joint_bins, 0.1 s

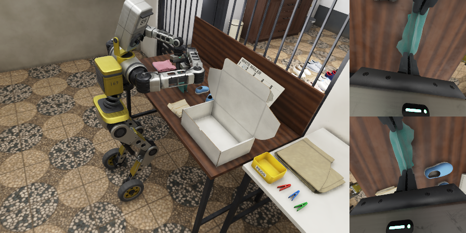R joints 94 17 -93 84 95 -80 -23, 481 -4 905, 4 15 -99, 100 -2 3, 2. L joints 98 33 -99 92 100 -77 -34, 483 101 903, 3 -16 -99, -100 2 -3, 3. Torso joints 345. Base. Camera -437 -1236 1824, 44 63 -64, 86 -51 8

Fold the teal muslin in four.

128 131 125 139 120 133 137 0 128 132 126 139 119 133 136 0 128 128 128 128
